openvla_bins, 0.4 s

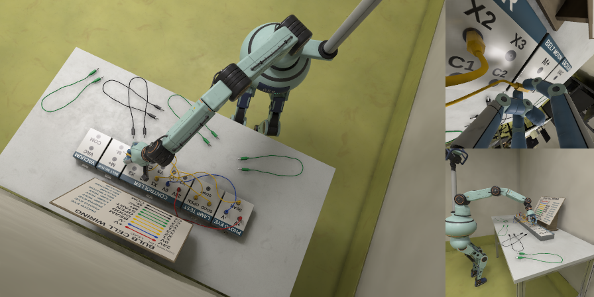R -365 26 1478, -60 4 80, -72 -46 -52, 18, tips 0 28 102, 15 6 145, -7 0 142. Base. Camera 1531, 11 -30 -95

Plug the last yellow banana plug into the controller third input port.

131 120 103 128 128 128 5 128 127 127 128 128 128 128 128 128 128 128 128
